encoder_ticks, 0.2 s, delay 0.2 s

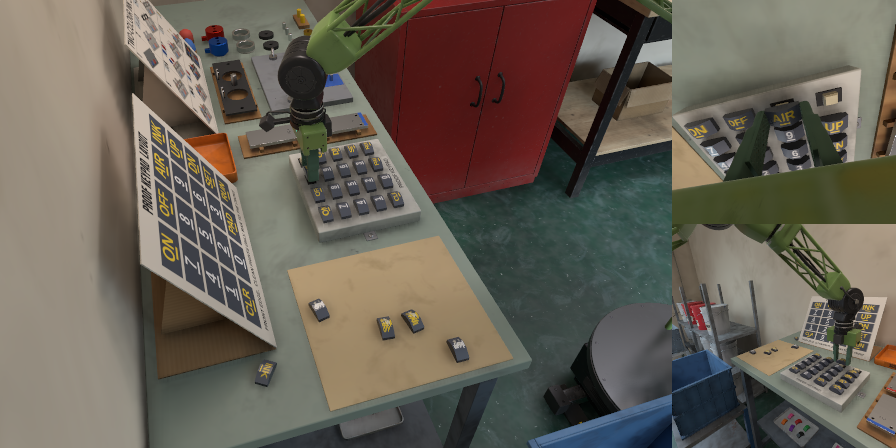R joints 12 58 75 0 47 -24, 1017 -203 899, 0 0 -100, 20 -98 0, 40. Torso joints 708. Base. Camera 1039 676 1613, -6 -71 -70, -100 9 0
2184,2704,2901,2050,2587,1777,40,708,0,0,2048

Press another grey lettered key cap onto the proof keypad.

2184,2717,2901,2050,2575,1777,30,708,0,0,2048
